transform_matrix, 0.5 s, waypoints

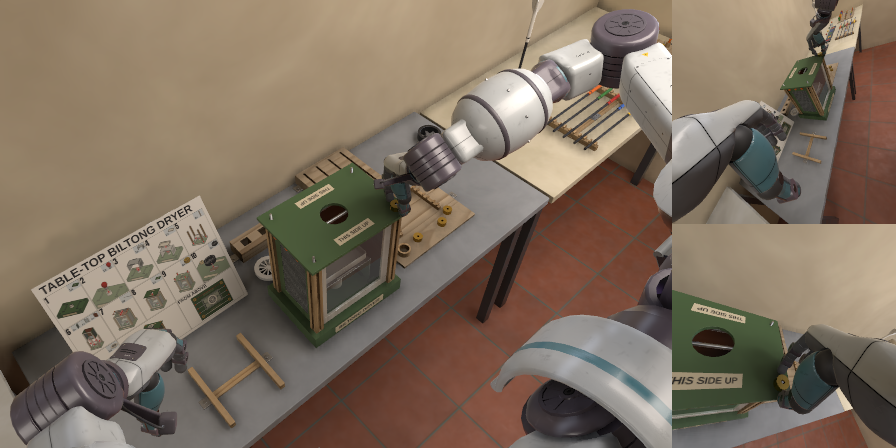R 597 -112 299, -1 -1 -100, 86 -50 0, 14, tips 13 35 153, 31 82 155, 9 55 87. L 458 520 439, 0 0 -100, -70 71 0, 77, tips 21 -9 154, 30 -106 155, 6 -107 154. Base. Camera 11 572 1241, 50 -43 -75, -65 -76 0
right matrix: 0.504 0.864 -0.007 0.597 0.864 -0.504 -0.013 -0.112 -0.014 0.001 -1.000 0.299; gripper: 0.014; thumb: 0.013 0.035 0.153; index: 0.031 0.082 0.155; middle: 0.009 0.055 0.087
left matrix: -0.712 -0.703 0.000 0.458 -0.703 0.712 0.001 0.520 -0.001 0.001 -1.000 0.439; gripper: 0.077; thumb: 0.021 -0.009 0.154; index: 0.030 -0.106 0.155; middle: 0.006 -0.107 0.154
base: 0.000 0.000 0.000

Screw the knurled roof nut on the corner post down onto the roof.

right gripper: 0.000; thumb: 0.012 0.052 0.153; index: 0.035 0.064 0.153
left matrix: -0.712 -0.702 0.000 0.457 -0.702 0.712 0.001 0.520 -0.001 0.001 -1.000 0.439
